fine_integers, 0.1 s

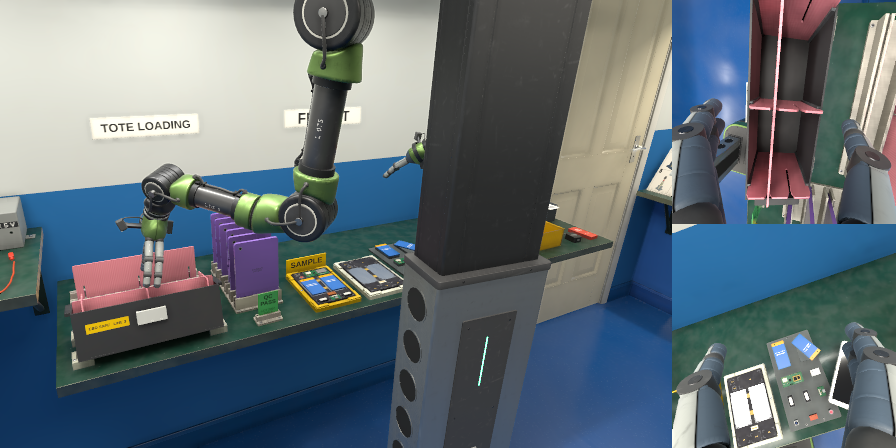R 556 -242 1118, 65 -4 -76, -13 -99 -5, 126, tips 0 -75 146, 12 74 147, -12 74 147. L 351 580 991, -20 22 -95, 98 11 -18, 126, tips 0 75 146, 12 -74 146, -12 -74 146. Base. Camera -760 558 1542, 86 -36 -37, -37 -93 3
55564,-24220,111798,-29316,2159,-10885,12610,0,-7487,14558,1152,7365,14673,-1152,7365,14673,35081,58023,99088,-19178,-20869,-400,12610,0,7503,14557,1152,-7423,14641,-1151,-7426,14643,0,0,0

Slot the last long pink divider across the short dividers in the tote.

55571,-24222,111797,-29317,2162,-10875,12610,0,-7483,14560,1152,7360,14675,-1151,7360,14675,35306,58543,98611,-19034,-20597,79,12610,0,7497,14562,1152,-7380,14623,-1152,-7382,14626,-10,-9,-1
